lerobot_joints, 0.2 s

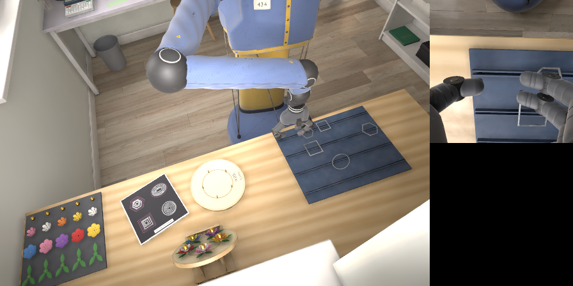R joints 98 19 -111 123 -71 -3 91, 551 13 828, -1 0 -100, -19 98 0, 46, tips 0 -35 159, 15 34 160, -15 33 160. Torso joints 661. Base. Camera 1193 -225 1848, -53 -7 -84, 7 99 -13
{"j1.pos": 98.4, "j2.pos": 18.6, "j3.pos": -110.8, "j4.pos": 123.0, "j5.pos": -70.8, "j6.pos": -2.8, "j7.pos": 91.5, "grip.pos": 30, "thumb_x.pos": 0.0, "thumb_y.pos": -35.2, "thumb_z.pos": 158.6, "index_x.pos": 15.2, "index_y.pos": 33.9, "index_z.pos": 160.0, "middle_x.pos": -15.2, "middle_y.pos": 33.4, "middle_z.pos": 160.5, "t1.pos": 661.3, "forward.pos": 0.0, "left.pos": 0.0, "turn_left.pos": 0.0}

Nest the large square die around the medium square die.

{"j1.pos": 97.5, "j2.pos": 12.8, "j3.pos": -109.3, "j4.pos": 121.4, "j5.pos": -71.3, "j6.pos": -2.4, "j7.pos": 95.1, "grip.pos": 31, "thumb_x.pos": 0.0, "thumb_y.pos": -34.9, "thumb_z.pos": 158.7, "index_x.pos": 15.2, "index_y.pos": 33.5, "index_z.pos": 159.9, "middle_x.pos": -15.2, "middle_y.pos": 33.5, "middle_z.pos": 160.4, "t1.pos": 661.0, "forward.pos": 0.0, "left.pos": 0.0, "turn_left.pos": 0.0}
